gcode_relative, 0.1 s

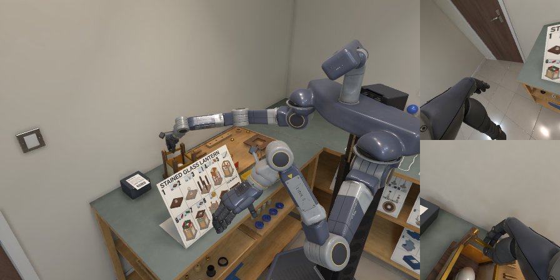R 634 -552 171, 2 -5 -100, 34 -94 5, 4, tips 15 37 125, 23 56 126, 6 56 125, -10 43 56, -22 42 51. L 535 210 362, 0 0 -100, -100 0 0, 96, tips 15 12 123, 21 -106 124, 4 -106 125, -13 -107 122, -28 -104 102. Base. Camera 733 759 963, -20 -84 -49, -96 26 -4

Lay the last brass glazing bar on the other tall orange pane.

T1 G91 G1 X-0.2 Y-0.1 Z-9.9 A0.0 B0.0 C0.0 S0.0
